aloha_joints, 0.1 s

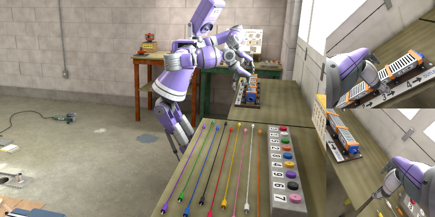R joints 114 97 -83 124 96 -59 -2, 400 -340 1061, 0 0 -100, 88 48 0, 44, tips 15 6 124, 15 87 126, 6 44 74, -10 40 66. L joints 136 38 -99 137 70 -87 101, 402 58 1081, -2 0 -100, -100 -1 2, 55, tips 15 1 124, 15 -94 125, 6 -44 74, -10 -40 66. Torso joints 453. Base. Camera 477 -2107 1499, -27 91 -31, 96 29 0
[2.368, 0.656, -1.722, 2.384, 1.221, -1.511, 1.764, 0.57, 0.015, 0.001, 0.124, 0.015, -0.094, 0.125, 0.006, -0.044, 0.074, -0.010, -0.040, 0.066, 1.986, 1.698, -1.445, 2.158, 1.670, -1.036, -0.038, 0.46, 0.015, 0.006, 0.124, 0.015, 0.087, 0.126, 0.006, 0.044, 0.074, -0.010, 0.040, 0.066, 0.453, 0.000, 0.000, 0.000]

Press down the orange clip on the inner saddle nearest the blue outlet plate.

done
